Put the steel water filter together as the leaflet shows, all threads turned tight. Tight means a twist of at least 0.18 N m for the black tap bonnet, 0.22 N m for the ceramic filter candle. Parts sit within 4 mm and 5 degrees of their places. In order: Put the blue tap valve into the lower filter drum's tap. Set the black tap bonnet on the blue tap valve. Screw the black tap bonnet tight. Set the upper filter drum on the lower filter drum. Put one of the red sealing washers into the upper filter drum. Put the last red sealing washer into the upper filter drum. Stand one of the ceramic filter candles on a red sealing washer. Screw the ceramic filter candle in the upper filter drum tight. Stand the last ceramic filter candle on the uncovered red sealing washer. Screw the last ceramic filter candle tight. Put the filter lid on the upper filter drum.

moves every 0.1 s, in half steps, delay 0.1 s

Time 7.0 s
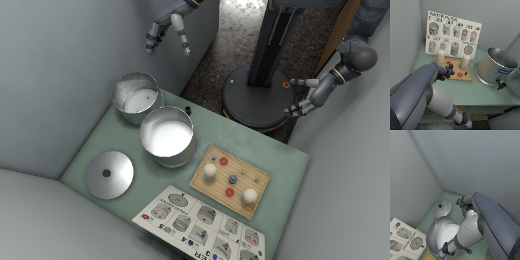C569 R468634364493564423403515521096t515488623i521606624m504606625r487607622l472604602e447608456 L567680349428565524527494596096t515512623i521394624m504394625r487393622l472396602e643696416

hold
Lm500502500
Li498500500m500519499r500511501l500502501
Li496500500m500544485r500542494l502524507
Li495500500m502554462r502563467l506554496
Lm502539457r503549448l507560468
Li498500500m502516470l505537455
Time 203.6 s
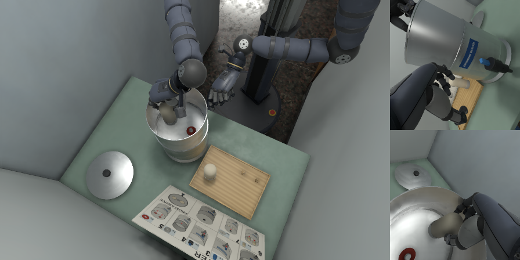C569 R460673338500600500401500513028t514516624i515575626m506545563r490543556l478542551e473625414 L510701355511585449580523555058t518496623i518404624m504441611r490460566l479461559e604657378

Lt498510499i505496500m503464506
Lt498504499i503498500m502484500
hold
hold
R500500500500498500500t503517497i502483496e492492499 L502480506t499496501i500505501m500504500
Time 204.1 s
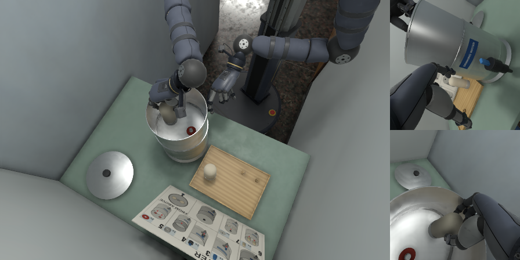C569 R460673338500600500401500513028t514516624i515575626m506545563r490543556l478542551e473625414 L510701355511585449580523555096t515512623i524395625m506394625r490460566l479461559e604657378

R499500498500496500500t501506499i500494499e486488501 L506458511504496502500t500489501i500514501m500512500
R499498498500494500500t500499500i500501500e486490501 L507440512517488512500t500487501i500514501
R500498500500490500500t500498500i500502500e482492506 L505430514528480524500t500488500i500510500m500512500
R503498500500462500500t500497500i501503500e448484525 L503426510532476531500t500488500i500510500m500512500
R502498503500432500500t500496500i501504500e420476544 L501430507530476532500t500487500i500510500m500512500
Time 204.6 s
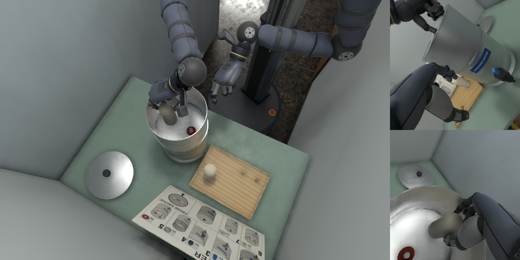C569 R460673337500600500400500505032t515514624i515578625m506545563r490543556l478542551e470623415 L511688358505593463571523567072t515497624i523411626m506409626r490460566l479461559e606656381

R499500506500412500500t500497500i500504500m500499505r500498503l500498504 L495434506527478538500t500487500i500510500m500512500
R497498502500402497500t500499500i500502500m500499506r500499503l500499503e425482566 L488436507523478540500t500489500i500511500m500512500
R497498500500398497500t500501500m500500506r500498506l501498506 L481436502519482544500t500491500i500505500m500511500
R498496497499398498500m500500506r500500504l501499504 L474438495512486549500t500498500i500506500m500505500
R498498494499402498500m500500505r500500504l500500503 L465444491506490551500t500498500m500503500
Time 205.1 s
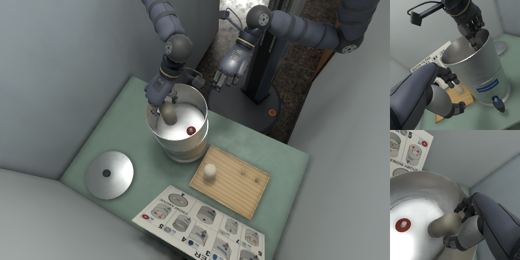C569 R460673338500600501431501428036t515512624i515582625m506544569r490541561l478539556e450617430 L506670360473595482547529584038t515479625i523426626m506428626r490460566l479461559e608656387

R498498494499406498500m500500504r500500502l500500502 L456450486502494552500i500503499m500502499
R499498496497412500500r500500502 L444458480496498551500t500491498i500505498m500506498r500500499l500500499e494502492
R498498497497418500500 L434468477494498548500t500498500i500502500m500501500r499500500l500501500e481506492
R500500497499424498500r500499501l501500501 L437488478494500535500t500494499i500503500m500502500r500500499l500500499e470510493
R500498497499428498500r500499501 L449508479497500520500t500502501i500498501m501497501r500500501l500500501e468510494
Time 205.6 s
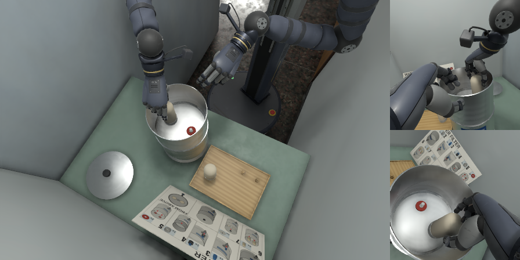C569 R460673337500600501506501400036t515512624i515582625m506544574r490541565l478539559e441610438 L491658355435574479526546585028t515475624i524432625m506432625r490460565l479461559e607656388

R503498498499428498500 L471522485499500508500
R504498499499428498500r500500501 L491528495
R504502502499426498500 L500520500
R501502504500426500500 Lt500501500
R500502503500448500500
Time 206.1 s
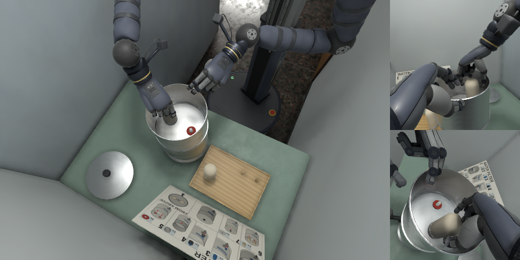C569 R460673337500600500566500425036t515512624i515582625m506544574r490541566l479539560e444609431 L485663352431569479523549584031t515476625i524430626m507429625r490460566l478461560e603657388

hold
R500500500498496501500
L501500502
R498500501500500500500
hold
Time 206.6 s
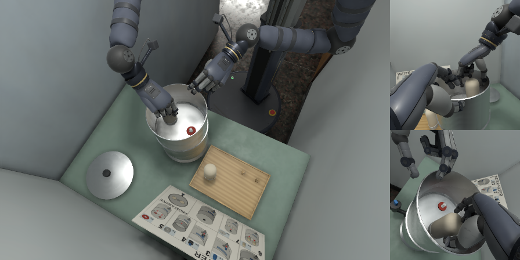C569 R460673337500600500578500437036t515512624i515582625m506544574r490541566l479539560e448610427 L485663352431570479523549584032t515477625i524430626m507429625r490460566l478461560e603657388

hold
hold
hold
hold
R498498501
hold
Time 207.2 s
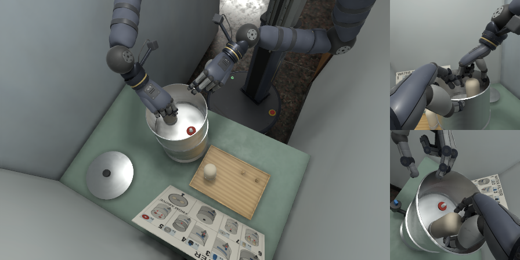C569 R460673337500600500578500437036t515512624i515582625m506544574r490541566l479539560e448610426 L485663352431570479523549584032t515477625i524430626m507429625r490460566l478461560e604657388

hold
hold
R500500500t500505500i500495500 L500514500t500494500i500506500m500505500
R502500499 L500530500
R502502499500502500500i500495500 L500536500t500495500i500506500m500505500
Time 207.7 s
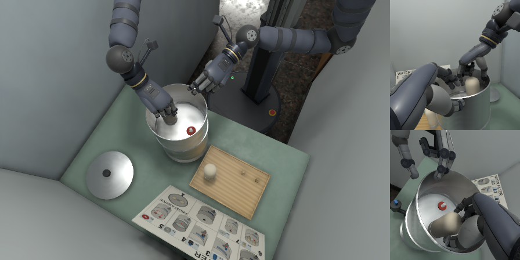C569 R460673337500600500578500437032t515514625i515579626m506544574r490541566l479539560e448610426 L485665352431570479523549584026t515474625i524433626m507432625r490460566l478461560e604657388

Rt500499500i500495500 L501532502t500495500i500506500m500505500
R500502500500502500500t501500500i500499500 L501524502t500496500i500506500m500505500
R502500499500508500500t501509499i501492499m500500499r500500499l500500499 L500514500t500495500i500506500m500505500
R503500500500534500500t501518497i501485497m500500497r500500497l500500497 Lt500495500i500506500m500505500
R507498499500560500500t502524495i502480495l501500497 L500502500t500495500i500506500m500505500
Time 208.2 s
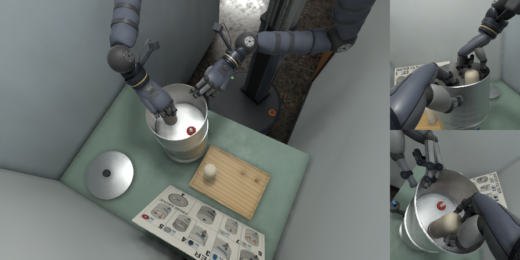C569 R460673337500600500573500432030t514514624i516575625m506544574r490541565l479539559e447610427 L485671352431570479523548584010t515466625i524442626m507440625r490460566l478461560e604657390

R506496498498570501500m500500497r500500497 Lt500495500i500507500m500506500
R503496498498570501500t504525495i502480495m500500497r500500497l501501498 Lt500500499i500502499m500506500
R501496494500570500500t504524495m500500497l500500498 Lm500506499
R498496494499570498500t504524496m500500497r500500497l500500498 Lt501489497i498509497m499503498r500500499l501500499
R498494497500572500500m500500497l500500498 Lt502481494i497512496m499506496r500500497l501500497
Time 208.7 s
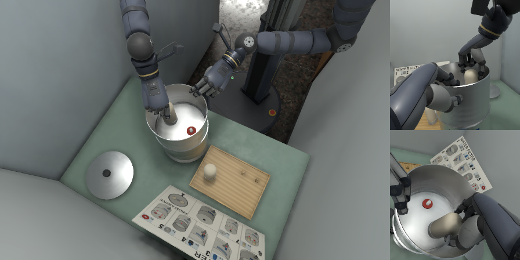C569 R460674337500600501519501402029t514515624i514574625m507544568r490540561l479540555e441608436 L485671352431570479523548584004t515465624i524445626m507446626r490460566l478461560e605657389

R497494500500578500500m500500497r500501497l500501498 Lt502477492i496515495m499509494
R498496501498588501500 Lr500500497l501500497
R501498502500598503500m500500497r500501498l500501498 Li496515494r500500497l501500497
R502498503501608502500 Li496516494r500500497
R505500504500614500500 Lr500500497l500500498
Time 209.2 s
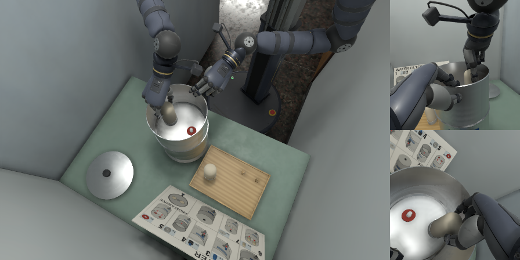C569 R460673337500600500442501418028t515516625i514574625m507544564r490541557l478541552e445615435 L485671352431570479524548584000t515462624i524446626m507447625r490460561l479461555e604657389

R505502504500614503500t502524495m500501499r500501499l500501499e573524428
R503502500501612502500e576500416 Lr500499497l500500498
R500502497503594500500e563476421 L500500500
R499500498503552500500
R499500498501518502500 Lm498508495r499499499l500499499
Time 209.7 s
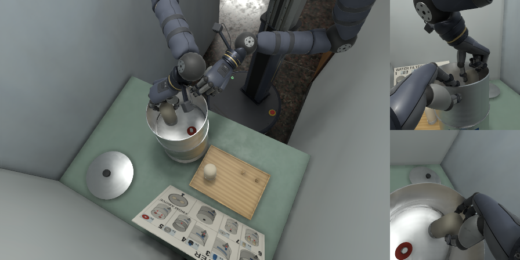C569 R460674337500600500400500498028t513516624i514575625m507545562r490542556l478542551e462618417 L485671352431570480524548584001t515462624i524445627m507447625r491459558l479461553e604657389

R498500501
hold
Rt502514498i502487498 Li496517493m499508496r500499499l500499499
R499500498502496499500t500502500i500498500e493490498
R499500498502494499500t500499500i500501500e489484499
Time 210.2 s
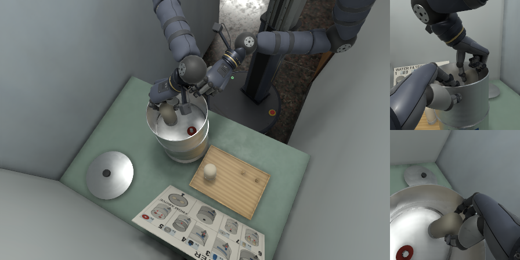C569 R460674337500600500400500501029t513516624i514575625m507545562r490542556l478542551e464617415 L485671352431570480524548584001t514462624i523445627m506447625r490458557l478459551e604657389

R498500501500494500500t500498500i500502500e488488501 Lt504479492i498515494r500499499l500499500
R501500502500482500500t500498500i500504500e480490510
R502500503500450500500t500497500i500505500m500499502r500499501l500499501
R502498503500420500500t501498500i501504500m500499506r500497503
R500498503500404500500t501500500i501502500m500498507r500499506l501498505
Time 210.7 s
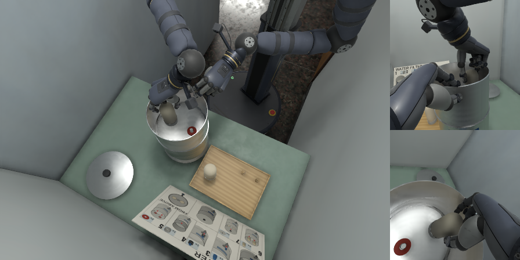C569 R460674337500600500403500474036t513511625i514580625m507544564r490541557l478541551e458614418 L485671352431570480524548585000t515462624i525446626m505447625r490457556l478458551e604657389

R497498500500400500500m500499507r500499505l501499503
R498498497500398500500t501501500m500500505l501499506
R498498497500400500500m500501504r500500502
R498498497499408498500r500500502l500499504e463464534 Lt502479491i495515493m500507496
R500498497500418497500r500500502
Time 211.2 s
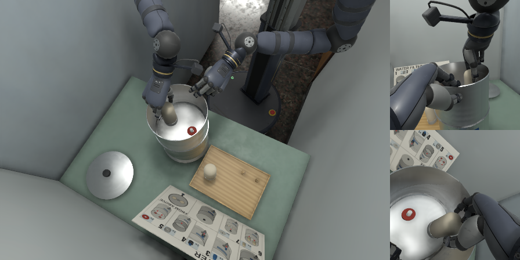C569 R460673337499600501462500407035t514512625i515581625m507544573r490540563l479539558e443610433 L485671352431570480524548585000t515462624i525446626m505447625r490457556l478458551e604657389

R500498497500426497500r500500502l500500501
R503498498499432498500
R504498499497436500500
R506500501500436500500
R504500502500434500500
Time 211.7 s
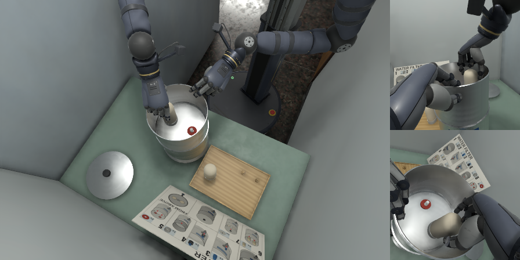C569 R460673337500600500526500404035t515512625i515581625m507544574r490540565l479539560e439602435 L485672352432570480524548585000t515462624i525447625m506447625r490457556l478458551e604657389

R504502502500432500500
R500502503500428500500
R498502501499432498500
R498500501499458498500
hold
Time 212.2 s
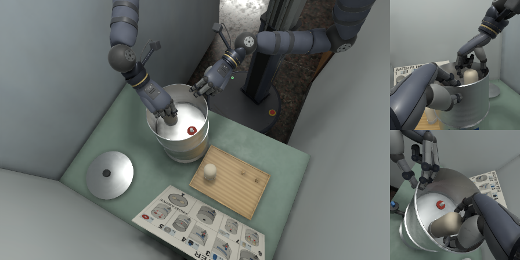C569 R460674337501600500576500436035t515512625i515581625m506544574r490540565l479539560e446607427 L485672353432570480524548585000t515462624i525447625m506447625r490457556l478458551e604657389

R498500501
hold
Rt500505500i500495500
R502498499
Ri500495500 Li495515494m500506497
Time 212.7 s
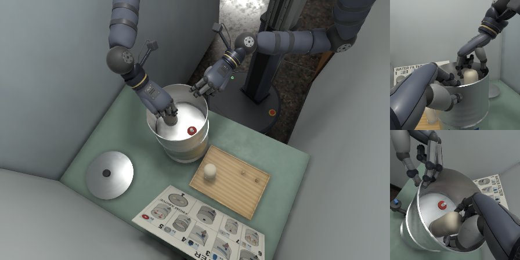C569 R460674337500600500578500437032t515514625i515579625m507544574r490540565l479539560e447607426 L485672352432570480524548585000t515462624i525447625m506447625r490457556l478458551e604657389

R502500499500502503500t500504500i500501500
Rt501505499i501495499
R501500502500504500500t501514498i501486498m500500497r500501498l500500498
R501500502500510500500t501521496i502479496r500500497l501500497 Li494516493
R503498500500532500500t502521496i502479496m500500497e478492527
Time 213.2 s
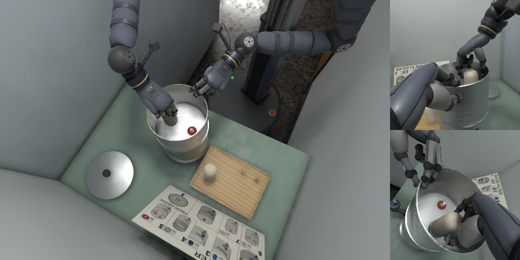C569 R460674337499600500576500435028t514517624i515576625m507544572r490540564l479539559e447607426 L485671352432570480524548585000t515462624i526447626m506447625r490457556l478458551e604657389

R504498499500554500500t503523495i503479495m500500497r500500497l501501497
R503498500500564500500m500500497r500500497
R502498499499566498500t503524495i502480496m500500497l500500498
R500498497499566498500m500500497r499500497l500500498e483486521
R500496497500566500500e495512519
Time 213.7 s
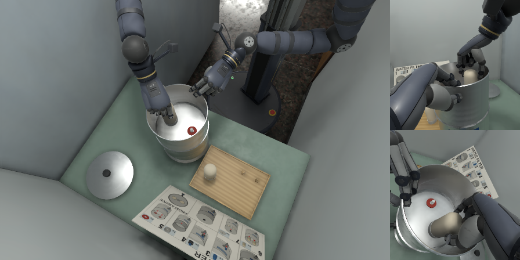C569 R460674337500600500535501406028t514517624i515575625m507544567r491540560l479540555e440604433 L485671352432570480524548585000t515462624i526447626m506447625r490457556l478458551e604657389

R498496497500568500500t504523495m500500497r500501497l500501498
R495496496498570501500
R496496498498574501500 Li494517493m500505498
R498496501498580501500m500501498r499501499l500501499
R500498503500588500500
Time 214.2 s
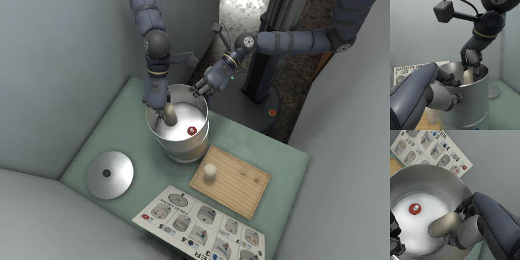C569 R460674337500600500471500404028t516517624i515575625m507544564r490541557l479541552e441608436 L485672352432570480524548585000t516462624i527447626m507447625r490457556l478458551e604657389

R501500504500596500500 Lt501478491i491518492m499504498
R502500503501602502500r500502499l500501499
R502500503501604502500e564516433
R503500500501602502500e564496425
R499500498501596502500e564482423
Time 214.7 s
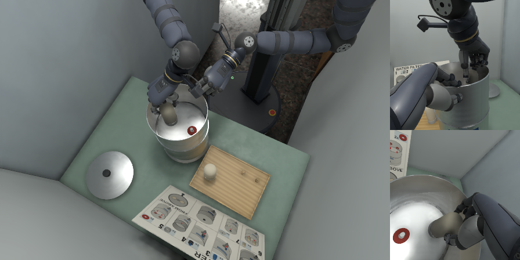C569 R460674337500600499407500463028t515517624i515576625m507545563r490543556l478542551e454617425 L485671353432570480524548585000t516462624i528447626m506447625r490457556l478458551e604657389

R499500498501566502500
R497500500503528500500
hold
R498500504500502500500
hold
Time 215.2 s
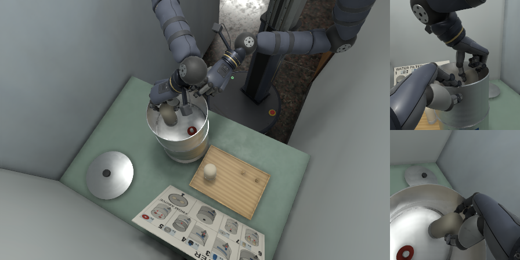C569 R460674337499600500400499501028t514517624i515575625m507545563r490543556l478542551e463615414 L485671352432570480523548585000t516462624i528447626m506447625r490457556l478458551e604657389

R498500501
hold
Re507512502
Re516528505 Lt502477491i491519491m500505497
Re525538509
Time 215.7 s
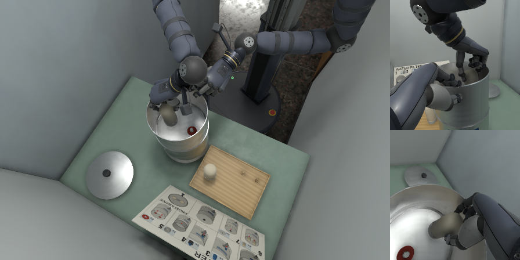C569 R460674337499600499400499501028t514517624i515575625m507545563r490543556l478542551e464616415 L485671352432570480523548585000t516462624i528447626m506447625r490457556l478458551e604657389

R498500501e530540510
Re533540507 Lt504478491i495518492
Re535538506
Re534532504
Li497517493
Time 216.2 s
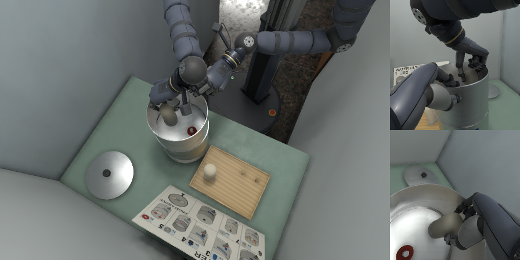C569 R460674337500600500400500501029t515516624i515575625m507545563r490543556l478542551e472626417 L485671352431570480524548584000t514462624i523447626m507447625r490457556l478458551e604657389

hold
Li495518492
Li491519491m499504498
hold
Rt502515498i502487498 Lt504478491i494518492m500505497
R500500500500496500500t500504500i500497500
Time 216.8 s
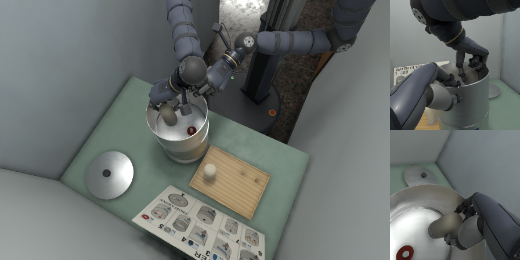C569 R460674337499600500400499501028t515516624i515575625m507545563r490543556l478542551e474629417 L485671352432570480524548585000t515462624i525447626m506447625r490457556l478458551e604657389

R500500500500494500500t500499500i500501500
R500500500500494500500t500498500i500502500e487492503 Li491518491m499504498
R500500500500482500500t500497500i500503500e469486509
R501498502500450500500t500497500i500504500m500500501r500499501l500499501e429476532
R502498503502418499500i500504500m500499505r500498504l501498503e409476555 Li496517493
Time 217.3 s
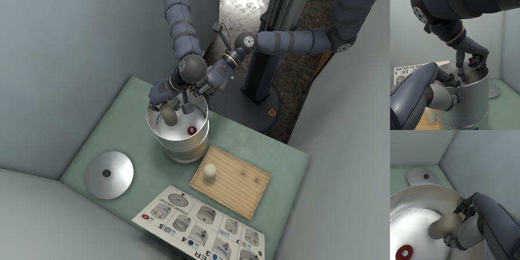C569 R460674337499600499400499494034t514513625i515577625m507545563r490543556l478542551e471627419 L485671353432570480524548585000t515462624i524447626m507447625r490457556l478458551e604657389

R501500504502398499500t501500500m500499506l501498506
R500498500502392499500m500500506r500499506l500499503e424480569 Lt506478491i500515495
R499498496502390499500m500500506l500500502 Li504514495m499508495
R498498494502392499500t500501500m500500505r500500502l500500502
R499498496499400498500r500500502 Li496518492
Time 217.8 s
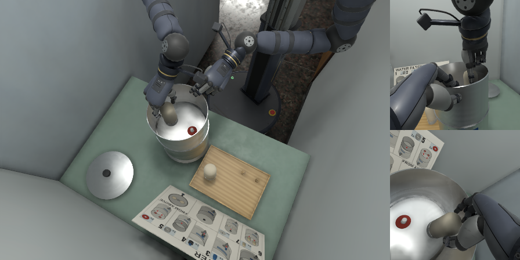C569 R460674337499600501442500418036t515512625i515581625m507544570r490541562l478540556e449621434 L485671353432570480524548584001t515462624i523445627m506447625r490457556l478458551e604657389

R500498497499408498500m500500502r500500502
R502498499499416498500r500500502l501500501 Li499516494m500507496
R503498498499420498500r500500502l501500501 Li504514495
R508498497499422498500
R507500499499424498500r500499501l500499501 Lt504477491i498517493
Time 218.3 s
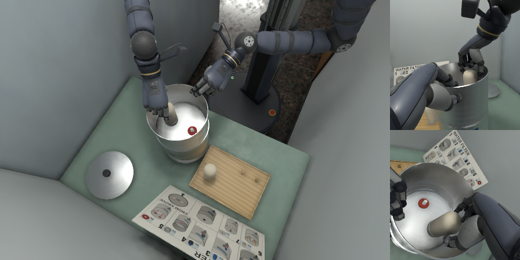C569 R460674337499600501522501402035t515512625i515581625m507544574r490541565l479540558e442613437 L485671353432570480524548584001t515462624i522446626m506447625r490457556l478458551e604657389

R502502503500422500500
R498504504500420500500
R498502501499444498500
R500500500499476498500
Li493516493
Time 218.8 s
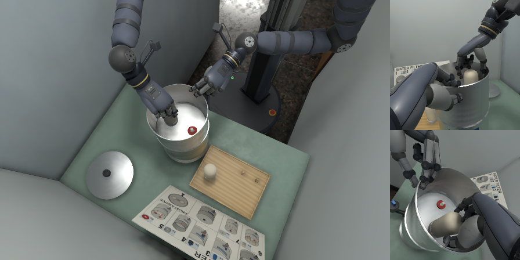C569 R461674337500600500577500436035t515512625i515581625m507544574r490540566l478539559e449612427 L485671352432570480524548585000t516462624i527447626m506447625r490457556l478458551e604657389

hold
hold
hold
Li499516494
R500502497501500502500
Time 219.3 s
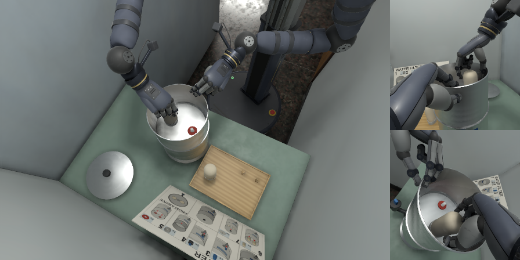C569 R460674337500600499578500438035t515512625i515581625m507544574r490540566l478539559e449612426 L485671353432570480524548584000t514462624i521446626m506447625r490457556l478458551e604657389

hold
Lt503477490i494517492
hold
hold
R501498502t500505500i500495500 L500500500
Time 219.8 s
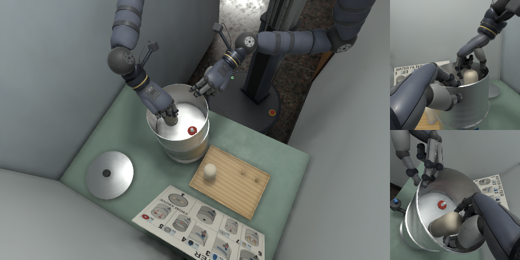C569 R460674337499600500578501438035t515512625i515581625m507544574r490540566l478539559e449612426 L485671352432570480524548585000t516462624i526447626m506447625r490457556l478458551e604657389

R503496500499500498500
R501498502499502498500i500495500
Rt500499500i501499500
R500502500500502500500t500508499i501492499m500500499r500500499
R502500499500508500500t501516497i502483497m500500497r500500497l501500498
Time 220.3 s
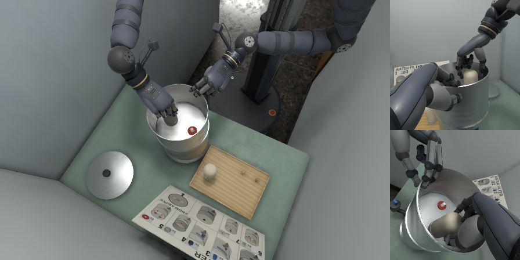C569 R461674337500600499578500437031t515515625i515578626m507544574r490540566l478539559e449612427 L485671353432570480524548585000t516462624i525447626m506447625r490457556l478458551e604657389

R504498499502534499500t502522495i503478495e480496526
R504498499502560499500t502521496m500500497r500500497l501501497
R504496499500572500500t503523495i502479495m500500497r500500497
R503496498498574501500m500500497r500500497l501500498e479502539
R499496496500574500500m500500497r500500497l500500498 Lm500506497
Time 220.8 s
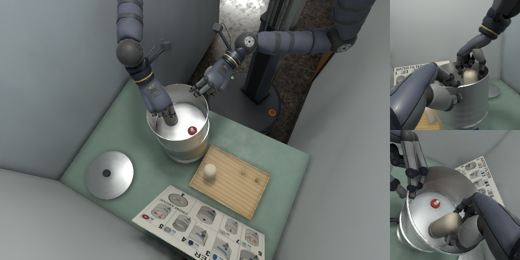C569 R461674337500600501549500413028t513516624i516575625m507544570r490540562l479540556e444612434 L485671353432570480524548585000t516462624i525448626m506447624r490457556l478458551e605657389

R495496496500574500500
R496496498500578500500t504523495m500500497r500501497l500500498
R497496500498584501500
R498496501498592501500m500500497l500501498
R501498504500602500500
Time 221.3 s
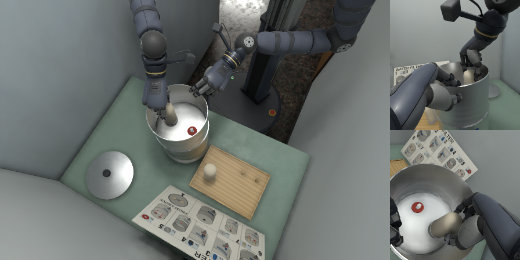C569 R460674336500600500481500402028t515517624i516575625m507544566r490540558l479540553e444615438 L485671352432570480524548585000t516462624i526447626m507447625r490457556l478458551e604657389

R504498505500610500500m500501498r499501499
R505500504501612502500e565526434
R504500502503612500500r500501499l500501499
R502502499503612500500e570480411
R500502497503586500500e548460425
